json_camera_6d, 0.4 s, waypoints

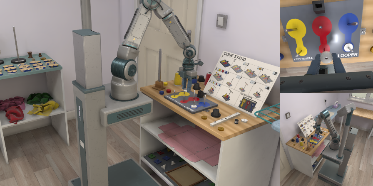R 274 -27 1762, -2 92 39, 54 34 -77, 31. Base. Camera 1524, 1 -92 -39
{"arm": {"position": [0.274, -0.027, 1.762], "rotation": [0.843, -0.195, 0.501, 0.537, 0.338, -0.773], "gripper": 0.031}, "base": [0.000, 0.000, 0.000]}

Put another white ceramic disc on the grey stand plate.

{"arm": {"position": [0.264, -0.007, 1.773], "rotation": [0.843, -0.192, 0.502, 0.537, 0.340, -0.772], "gripper": 0.000}, "base": [0.000, 0.000, 0.000]}
